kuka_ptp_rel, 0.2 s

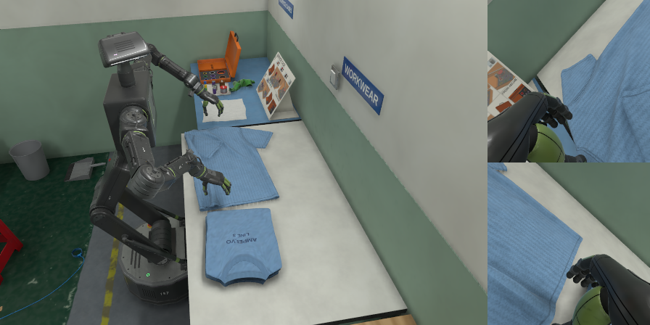R joints 74 81 -113 140 18 -55 81, 334 -266 94, 0 1 -100, 100 8 0, 73, tips 15 3 124, 21 91 125, 4 91 125, -13 91 122, -28 93 108. L joints 12 94 -39 126 51 -32 39, 380 351 126, 2 0 -100, -97 26 -2, 57, tips 15 -11 125, 21 -82 126, 4 -83 125, -12 -83 122, -28 -86 109. Torso joints 454. Base. Camera 289 -1471 1173, 11 78 -61, 99 -16 -2

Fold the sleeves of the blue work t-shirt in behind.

R: PTP_REL {A1 3.30, A2 0.67, A3 2.93, A4 1.20, A5 6.68, A6 -2.31, A7 -3.58}
R: GRIP(73.0)
L: PTP_REL {A1 3.98, A2 -8.05, A3 4.58, A4 -3.44, A5 6.50, A6 -10.09, A7 -9.11}
L: GRIP(57.5)
